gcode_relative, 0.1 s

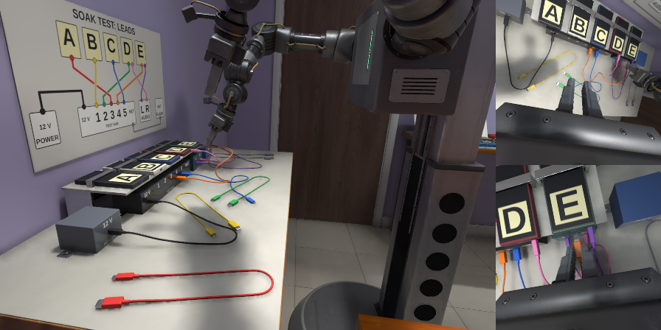R 622 -115 97, 50 0 -87, -1 -100 0, 12. L 502 236 304, 39 -28 -87, 0 -95 31, 14. Base. Camera 314 873 321, 15 -95 -29, -99 -16 2

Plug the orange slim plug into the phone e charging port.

T1 G91 G1 X2.9 Y0.0 Z-0.6 A0.0 B0.0 C0.0 S5.6
